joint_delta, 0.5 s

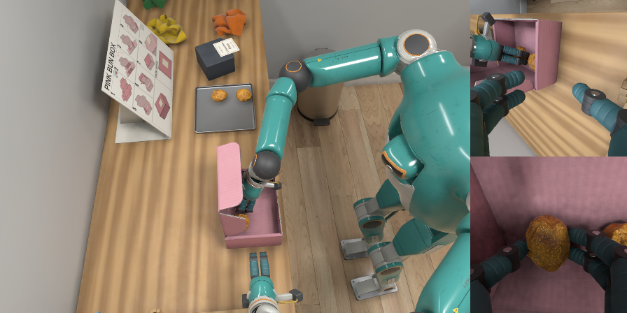R joints 96 28 -71 78 63 -91 -15, 581 -25 30, 29 -15 -94, 13 98 -12, 38, tips 0 -28 145, 12 27 146, -12 27 147. L joints 78 62 -38 63 118 -94 -75, 573 244 160, -7 -71 -71, 6 70 -71, 50, tips 0 34 146, 12 -33 147, -12 -33 147. Torso joints 447. Base. Camera 622 530 1115, -4 -54 -84, -99 15 -5

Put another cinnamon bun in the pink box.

R499502500503500500501514t500492500i500507500m500508500 L500500500500500500500501t500500500i500499500m500500500 B500500500
